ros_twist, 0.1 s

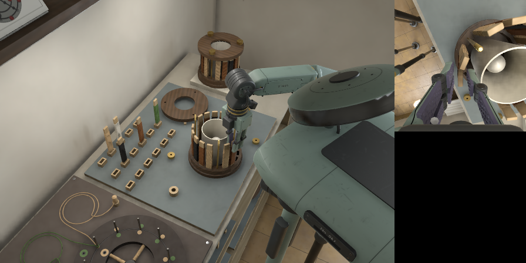R 436 19 1025, 0 0 -100, 100 9 0, 22. Base. Camera -141 603 1916, 56 -42 -72, -60 -80 0

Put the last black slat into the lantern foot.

twist: {linear: {x: 0.000, y: 0.000, z: 0.000}, angular: {x: 0.00, y: 0.00, z: 0.00}}
gripper: {position: 0.025}
cmd_vel: {linear: {x: 0.000, y: 0.000}, angular: {z: 0.00}}
